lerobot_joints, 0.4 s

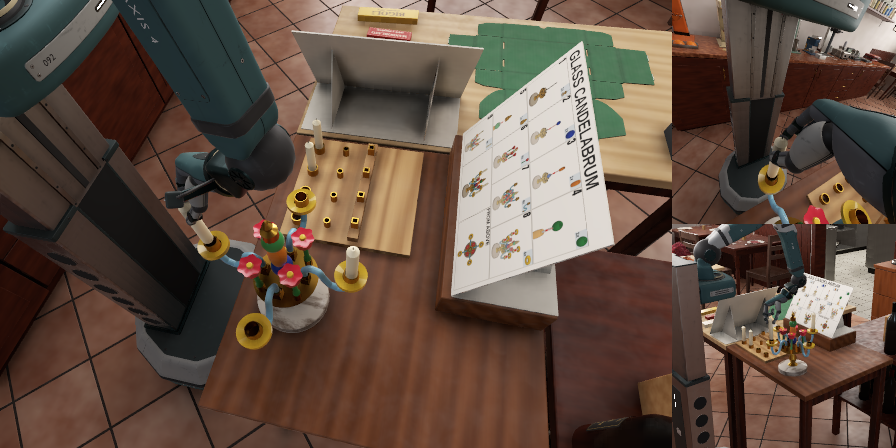R joints 16 54 111 61 -139, 308 -108 295, -35 -31 -88, -67 74 1, 6, tips 15 34 124, 16 63 125, 7 45 63. Torso joints 931. Base. Camera 624 -381 799, -15 50 -86, 98 21 -5
{"j1.pos": 16.4, "j2.pos": 53.9, "j3.pos": 111.1, "j4.pos": 60.7, "j5.pos": -139.2, "grip.pos": 6, "thumb_x.pos": 15.4, "thumb_y.pos": 33.6, "thumb_z.pos": 123.9, "index_x.pos": 15.6, "index_y.pos": 63.4, "index_z.pos": 125.3, "middle_x.pos": 6.7, "middle_y.pos": 44.9, "middle_z.pos": 62.9, "t1.pos": 930.8, "forward.pos": 0.0, "left.pos": 0.0, "turn_left.pos": 0.0}

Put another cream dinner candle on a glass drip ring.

{"j1.pos": 16.2, "j2.pos": 54.3, "j3.pos": 110.7, "j4.pos": 60.6, "j5.pos": -139.1, "grip.pos": 0, "thumb_x.pos": 16.3, "thumb_y.pos": 42.9, "thumb_z.pos": 121.1, "index_x.pos": 16.8, "index_y.pos": 54.2, "index_z.pos": 122.9, "middle_x.pos": 6.7, "middle_y.pos": 44.9, "middle_z.pos": 62.8, "t1.pos": 930.8, "forward.pos": -0.1, "left.pos": 0.0, "turn_left.pos": 0.0}
